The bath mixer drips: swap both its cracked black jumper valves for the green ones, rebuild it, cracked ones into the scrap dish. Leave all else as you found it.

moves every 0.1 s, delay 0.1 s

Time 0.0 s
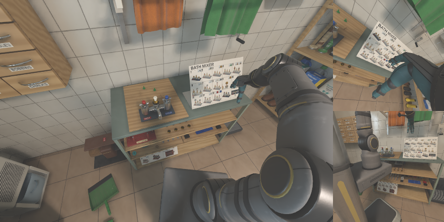C551 R575597352500600500510500600081t513490603i518589604m503590605e543550255

hold
B502502505
B509506517
R500500501 B517511533
B525517549
B531521561
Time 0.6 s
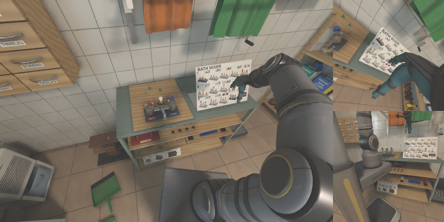C550 R575597352500600500510500600081t513490603i518589604m503590605e543550254

B535524569
B536526572
B535525570
B531522563
B526518552
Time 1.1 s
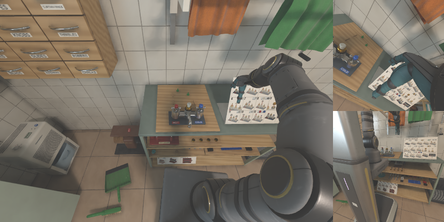C551 R575597352500600500510500600081t513490603i518589604m503590605e544550253

B519513538
B510507521
hold
hold
hold
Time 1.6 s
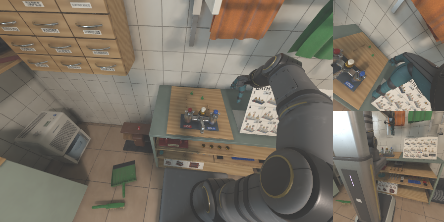C551 R575597352500600500510500600081t513490603i518589604m503590605e543550255

hold
hold
hold
R501503500
R500510501e500509500
R500519501e500518500
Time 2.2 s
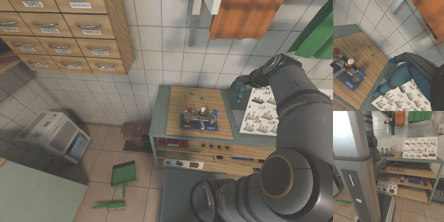C551 R575598352500600500510500600081t513490603i518589604m503590605e543550255

R500525501e500525500
R501524500e500526500
R501519500e500522500
hold
hold
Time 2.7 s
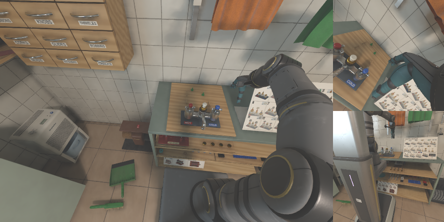C551 R575597352500600500510500600081t513490603i518589604m503590605e543549255

hold
hold
hold
R497503505500495500500t500503501i500497501m500497500
R494507509500490500500t500509501i500491501m500491500
R490516515500481500500t500512501i500489501m500488500
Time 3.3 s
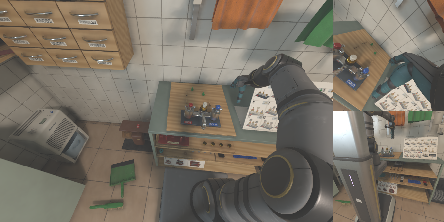C550 R575597353500600500509500600081t513490603i518588604m503589605e543550255

R488525519500473500500t500512500i500488500m500488500
R487537520500464500500t500511500i500490500m500488500
R489545517500459500500t500511500i500489500m500488500
R492545512500460500500t500505500i500498500m500499500
R496540507501465501500t501518498i500490499m500495499
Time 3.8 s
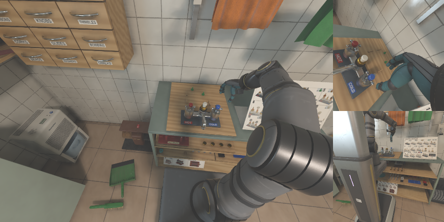C551 R570610360500600499466501594050t513508605i518570606m503570605e543551270

R498530504501476501500t500503500i500497500m500496500
R500522501501485501500t500505499i500495499m500496499
Rt500496500i500501500m500498500
R500505500
hold
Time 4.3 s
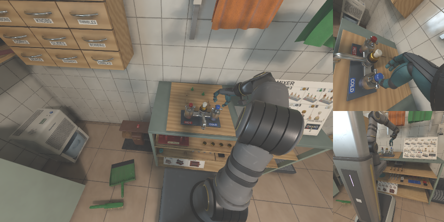C551 R569623362499600500434499575035t513517604i518564605m503565605e545555282

hold
hold
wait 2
R501504500
R501509499499500499500
R501513499
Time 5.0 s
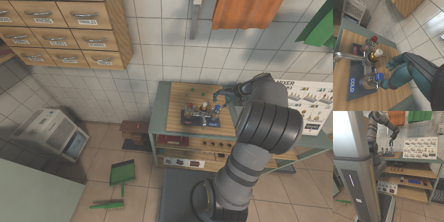C551 R569624362500600500434499575038t513514604i518565605m503565605e545555283

R501514499
R501513500
R501510500
hold
hold
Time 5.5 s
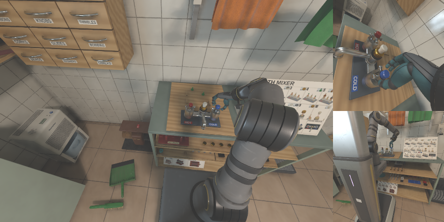C551 R569629361500600499434501575038t513514604i518565605m503565605e545556284

hold
Rt500502500i500497500m500498500
Rt500508500i500492500m500492500
Rt500511500i500488500m500489500
R500500501500499500500t500510500i500488500m500489500
Rt500509500i500495500m500495500
R500500500500500500500t500498500i500499500m500495500
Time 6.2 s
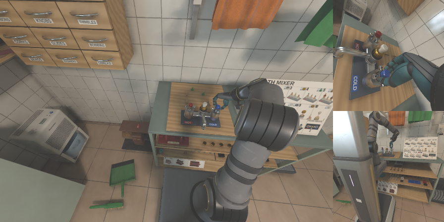C551 R569629361500600500434501575018t513523604i518554606m503555605e545556284

Rt500503499i500495499m500499500
Rt501513495i499488496m500496498
Rt501518494i499486495m500495497
hold
Rt501517494i499487495m500494498
Ri499486495
Rt501518494
R501496501t501520493i500485494m501493497
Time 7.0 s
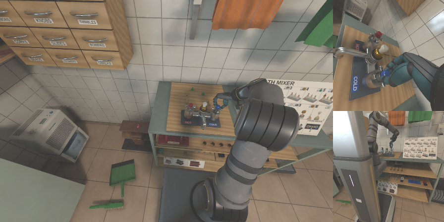C551 R569630361500600500434501575013t514526604i517552605m503552605e545556284

R501491500t501522491i500483493
R502484500t501524490i499482492m501492496
R503477499i499483493
R510480495
R520488489
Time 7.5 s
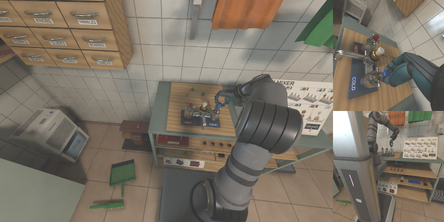C551 R569624361501600500434501575013t512526604i518551605m503552605e545555283

R530502483
R536519479
R535534479t505524490i497485494m500490496
R531545482
R523549487
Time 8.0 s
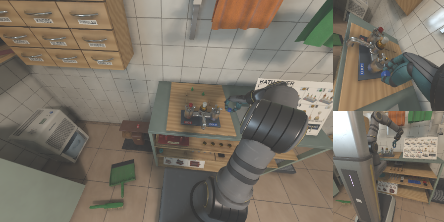C551 R583630353500600500434500575012t511526604i520549605m503553605e549556284

R516550491
R510546494t506523490i497484493
R506542496
R503535498e506512515
R501529499e504511513
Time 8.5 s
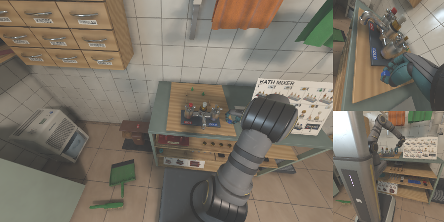C551 R589651349500600500434500575012t513526604i518550605m503552605e555561291

R500522500
R501516500
R500510500
hold
hold
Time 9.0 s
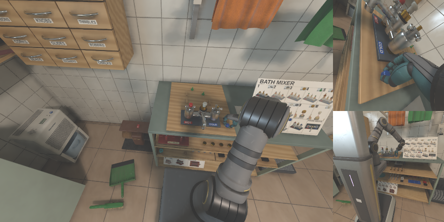C551 R589659349500600499434501575012t514526604i518550605m503551605e557565296

hold
hold
Rt501512496i499491497m501496498
Rt499500500i500499500m500499500
Rt500499500i500501500m500501500
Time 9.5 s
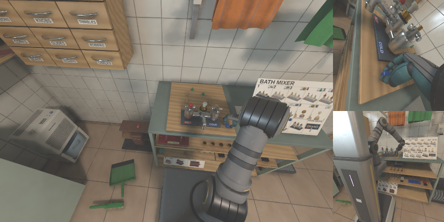C551 R589659349500600500434501575013t514525604i518550605m503551605e557565296

Ri500502500m500502500
Rt501500500i500503500m500503500
Rt501499500i500503500m500503500
Rt500493500i500511500m500508500
Rt499493500i500512499
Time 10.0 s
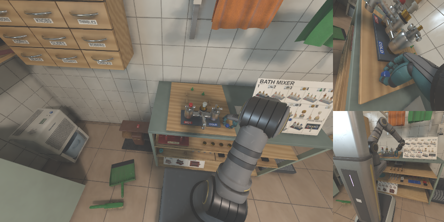C551 R589659349500600500434501575019t514522604i518553605m503555605e557565296

Rt499496500i500512499
Ri500506500
Ri500499501
hold
Rt499500500i500496500
R501500500i500496500
hold
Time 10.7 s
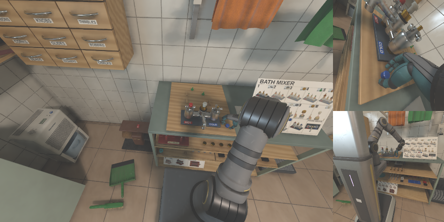C551 R589659349500600500434501575033t513517604i518564605m503561605e557565296

hold
R500494500
R500485500
R499472501
R499464501
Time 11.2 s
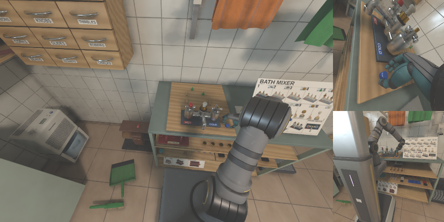C551 R589656349500600500434501575031t513517604i518561606m503561605e556564295

R499471501i500501500
R500485500
hold
hold
hold
Rt500497501i499504501m500497499
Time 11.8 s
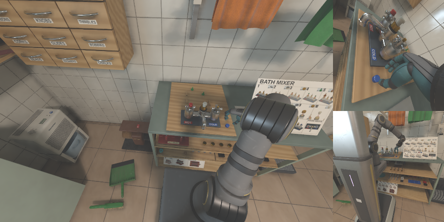C551 R589647349500600500434501575032t513517604i518562606m503561605e554561291

Rt500489502i498513502m501486490
Rt500480501i496521500m501476473
Rt500477498i496521497m502481465
Ri497514496m501491471
Rt500491498m501498486
Rm500499495
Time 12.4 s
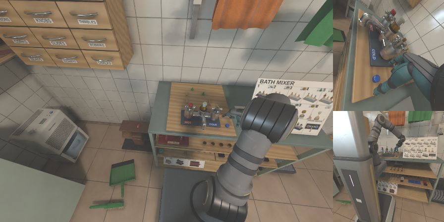C551 R589647349500600500434501575056t512493604i513586605m505537569e554561291

Rm500500497
R500499500t500502501i499497501
R500494500t500508501i499491500
R500488501t500511501i500489500
R500478501t500511501i500491500
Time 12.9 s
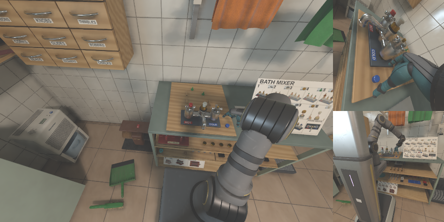C551 R588646349500600500434501575052t512493604i512579606m505537563e554561291

R499468501t500509500i500497500
R496457503t500507499i500496500
R492451505t500498500
R483451510t500507500i501487499m500500498
R475457515500501501500t500502500i500499500m500499500
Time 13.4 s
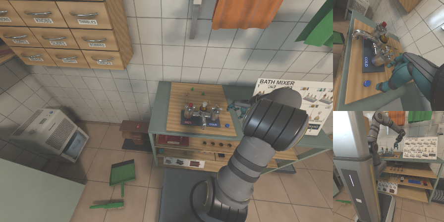C551 R587629351501600500434501575037t512504605i513570606m505537562e551557285

R466472521t500501499m500500501
R462488524t500500499m500500501
R464505522500500500500
R472514517
R483517510
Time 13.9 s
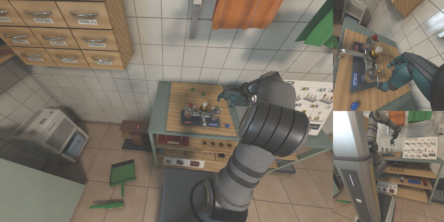C551 R572622360500600499435501576033t513508604i513570606m505536563e546554281

R492515505
R498510501
hold
hold
hold
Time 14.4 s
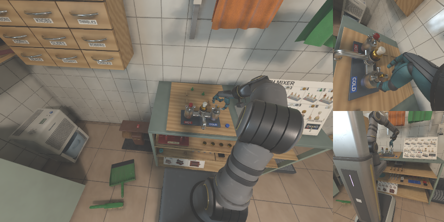C551 R569627361500600500435500576033t513508604i513570606m505536563e546555283

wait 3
R500504501t500506500i500496500
R500509501
R501514500t500506500i500496500
R501515500t500504500i500495500
R501512500t500504500i500495500
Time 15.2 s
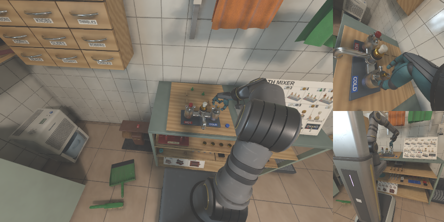C551 R569630361500600500435500576025t513514604i513566606m505536563e546555284

R500509500t500504500i500494500
R500505500i500494500
Rt500504500i500494500
Ri500494500
Rt500504500i500494500
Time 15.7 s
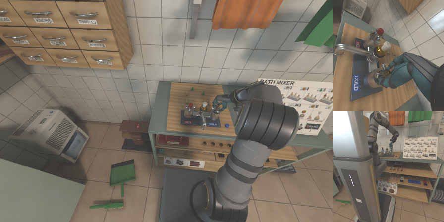C551 R569633361500600500435500576016t513519604i513557606m505536563e546556285

Rt500504500i500498499
Rt500501500i500496499
Rt500506499i501491498m500500499
Rt501511497i502486496m500500497
R501494500t501515496i503483495
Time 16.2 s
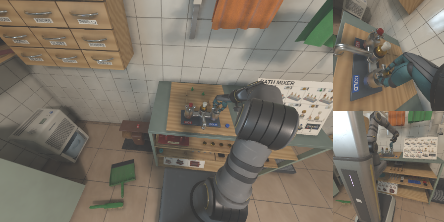C551 R569633361500600500435500576012t513521605i513554606m505536562e546556285

R501487500m500500497
R501475500m500500497
R500465501i502484494
R499459506t501514496m500500497
R496460513
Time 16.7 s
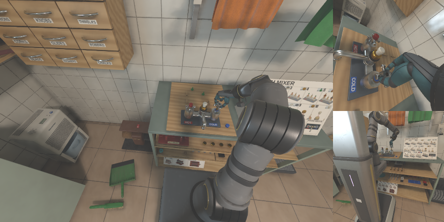C551 R569624362500600500435500576011t513521604i514553606m505537558e546555283

R492473526e496506515
R489489538t501515496m500500498
R486509547
R486523550
R486533549i502485495m500501498
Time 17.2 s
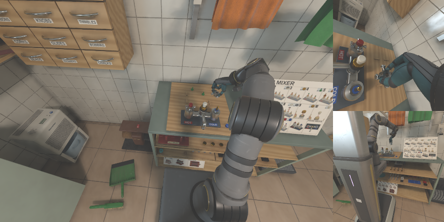C551 R564617376500600499435501576011t513521604i514552605m505537554e545558290

R487540546501500500500
R487544542
R489547538
R491547532
R493545526
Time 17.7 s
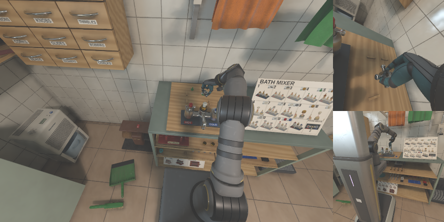C551 R559636395500600499434501575012t513521604i514553605m505538553e546573307

R495541519501500500500t502516496
R497537514
R498532508
R499526505
R500519502
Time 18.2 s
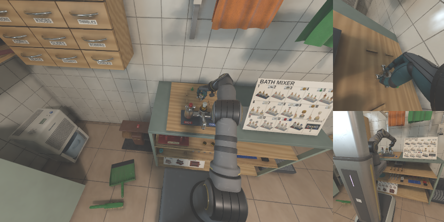C551 R557653403500600499434501575011t513521604i514553606m505538553e548585315

R501513500e498506503
R501507499
hold
Rt503515496i501485495
hold
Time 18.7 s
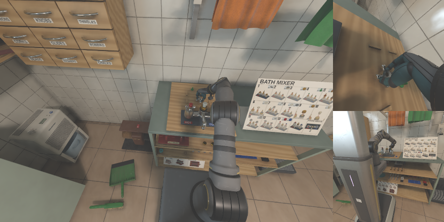C551 R557658403500600500434500575011t513521604i514553606m505538553e548588316

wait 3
Rt501508498i501493498
Rt499500500i500499500
Rt500499500i500501500
Rt500499500i500501500
Rt500498500i500502500
Rt500497500i500502500
Rt499492500i500510500m500499504
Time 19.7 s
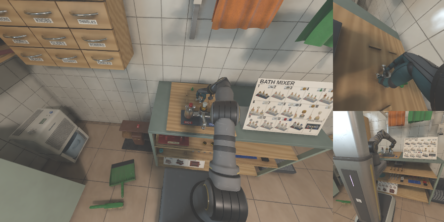C551 R557658403500600500434500575016t514518605i513556606m505538553e548588316

Ri500510500
Rt499497500m500500505
Rm500500505
Rm500500505
hold
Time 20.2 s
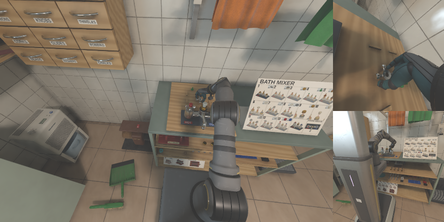C551 R557658403500600500434500575026t513513605i513566606m505537559e548588316

Rm500500502
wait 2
R500493500
R501485498
R502472494
R504465489
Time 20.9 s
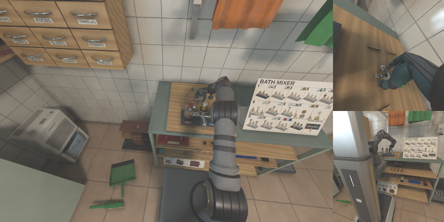C551 R556656403500600500434500575026t513513605i513566606m505537562e548587316

R503472491
hold
hold
hold
hold
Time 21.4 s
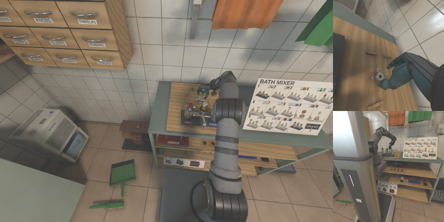C551 R557646400500600500434500575026t513513605i513566606m505537562e547581312

Ri500501500m500500501
Rt500495501i501507501m499501510
Rt500486501i503515500m499508527
Rt500480499i504519499m498532539
Rt500482498i502514498m499550531
Ri503509498m499544515
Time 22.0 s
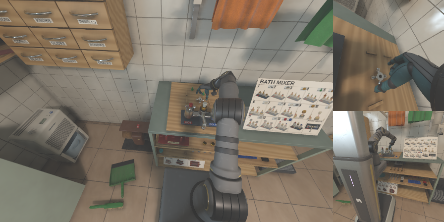C551 R557646400500600500434500575059t513497605i516584606m504554598e547581312

Rm500522502
Rm500509499
hold
hold
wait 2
R501493499t500509501i500495501m500494500
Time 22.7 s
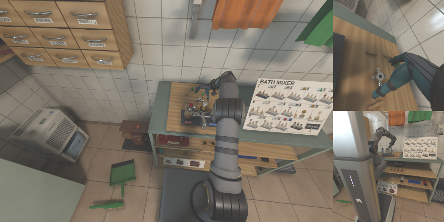C551 R557646400500600500434500575081t513489603i518589604m503589605e547581312

R502485496
R504474490i500494501m500495500
R506467481t500504500i500498500m500499500
R509462469t500500501i500497500m500497500
R513461458t500499500
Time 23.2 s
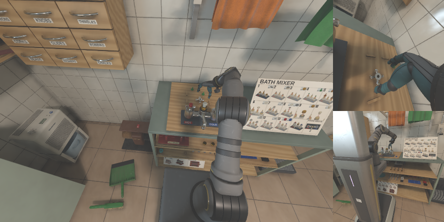C551 R559637396500600500434500575071t513499604i518583605m503584605e547576309

R515465449
R517471444
R518482442e496470459
R517494444
R513510455
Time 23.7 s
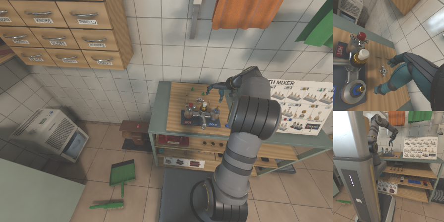C551 R566624373500600501435500576071t513498604i518581605m503581605e545560292

R510522469
R506525484
R503521493
R501512498
R500506500
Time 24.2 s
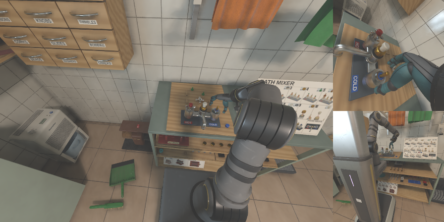C551 R569633362500600500434500575071t513498604i518581605m503581605e546556285

hold
hold
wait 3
R500505500
R500511500
R500517501
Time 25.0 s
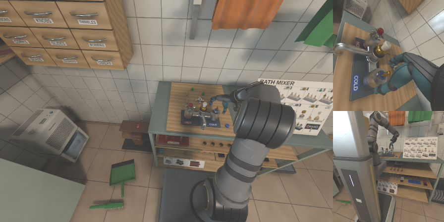C551 R569634362500600500434500575071t513498604i518581605m503581605e546556286

R500519501
R500517501
R500512500
R500507500
hold
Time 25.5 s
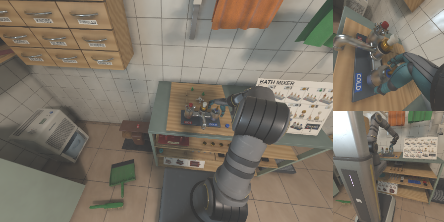C551 R568641362500600500434500575071t513498604i518581605m503581605e547558289

hold
hold
R501499500500499500500t500505500i500497500m500497500
Rt500510500i500492500m500491500
Rt500513500i500488500m500488500
Rt500506500i500489500m500489500
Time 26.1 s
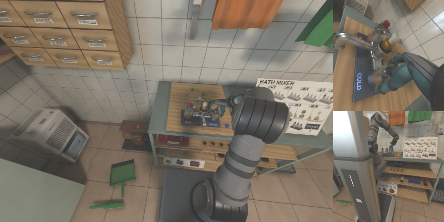C551 R569642362500600500434500575063t513502604i518577605m503578605e547558289

Rt500501500i500495500m500495500
Rt500503500i500499500m500501500
Rt500514499i500494499m500499499
Rt501525497i499487499m500494499
Rt502528495i499484498m500492499
R499499501i499484497
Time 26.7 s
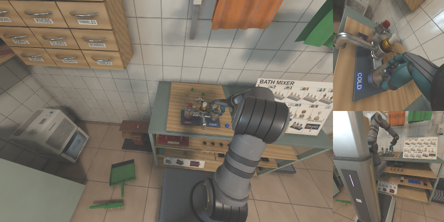C551 R569642362500600500434500575045t513510604i518568605m503568605e547558289

R499493501t502527494i500482496m500491498
R499485501t502525495i500483497m500492499
R500471501t502523496i500486498m500494499
R500460500t501520497i499489499m501495500
R501450500t501517498i499491499m501496500
